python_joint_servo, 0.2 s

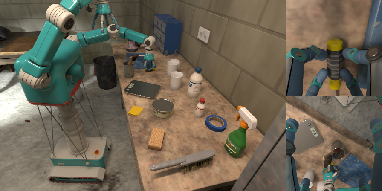R joints 152 20 -101 45 153 -110 -31, 353 38 1296, 0 0 -100, 0 100 0, 126, tips 0 -73 123, 72 0 123, 0 72 123, -72 0 123. L joints 101 40 -104 49 119 -80 -14, 621 264 933, 0 0 -100, -80 61 0, 35, tips 0 26 120, 23 0 120, 0 -22 120, -23 0 120. Torso joints 384. Camera 590 -1010 1559, -1 82 -58, 100 2 1
right.servo_j([2.653, 0.353, -1.769, 0.794, 2.666, -1.918, -0.542])
right.gripper.move(0.126)
right.move_thumb(0.000, -0.073, 0.123)
right.move_index(0.072, 0.000, 0.123)
right.move_middle(0.000, 0.072, 0.123)
right.move_ring(-0.072, 0.000, 0.123)
left.servo_j([1.760, 0.705, -1.817, 0.851, 2.072, -1.395, -0.245])
left.gripper.move(0.035)
left.move_thumb(0.000, 0.026, 0.120)
left.move_index(0.023, 0.000, 0.120)
left.move_middle(0.000, -0.022, 0.120)
left.move_ring(-0.023, 0.000, 0.120)
torso.move(0.384)

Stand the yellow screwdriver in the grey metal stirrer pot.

right.servo_j([2.652, 0.352, -1.769, 0.793, 2.666, -1.918, -0.543])
left.servo_j([1.736, 0.701, -1.814, 0.856, 2.060, -1.373, -0.242])
left.gripper.move(0.058)
left.move_thumb(0.000, 0.035, 0.123)
left.move_index(0.036, 0.000, 0.124)
left.move_middle(0.000, -0.036, 0.124)
left.move_ring(-0.036, 0.000, 0.123)
